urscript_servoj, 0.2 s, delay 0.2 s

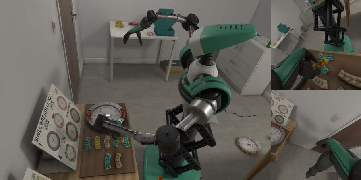R joints 3 115 22 117 101 -66 37, 442 -309 409, 0 0 -100, 100 0 0, 96, tips 15 -12 123, 21 106 124, 4 106 125, -13 107 122, -28 104 102. L joints 72 52 -81 75 116 -88 -103, 450 250 84, -3 0 -100, 54 84 -1, 10, tips 15 -29 125, 15 -65 125, 6 -44 66, -10 -41 60, -22 -40 54. Torso joints 315. Base. Camera 369 909 955, 1 -79 -62, -99 -9 10
servoj([0.0600, 2.0040, 0.3882, 2.0335, 1.7649, -1.1605, 0.6390]) # right
rq_move(0) # right
set_thumb([0.015, -0.012, 0.123]) # right
set_index([0.021, 0.106, 0.124]) # right
set_middle([0.004, 0.106, 0.125]) # right
set_ring([-0.013, 0.107, 0.122]) # right
set_little([-0.028, 0.104, 0.102]) # right
servoj([1.2544, 0.9002, -1.4157, 1.3154, 2.0262, -1.5293, -1.7948]) # left
rq_move(228) # left
set_thumb([0.015, -0.029, 0.125]) # left
set_index([0.015, -0.065, 0.125]) # left
set_middle([0.006, -0.044, 0.066]) # left
set_ring([-0.010, -0.041, 0.060]) # left
set_little([-0.022, -0.040, 0.054]) # left
set_torso([0.315])
set_base([0.000, 0.000, 0.0000])

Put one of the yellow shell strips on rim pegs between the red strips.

servoj([0.0611, 2.0039, 0.3889, 2.0326, 1.7663, -1.1617, 0.6380]) # right
servoj([1.2370, 0.8299, -1.3901, 1.3448, 1.9652, -1.1378, -1.2312]) # left
rq_move(255) # left
set_thumb([0.016, -0.034, 0.123]) # left
set_index([0.016, -0.060, 0.124]) # left
set_middle([0.006, -0.044, 0.067]) # left
set_little([-0.021, -0.040, 0.054]) # left
set_base([0.000, 0.000, 0.0002])
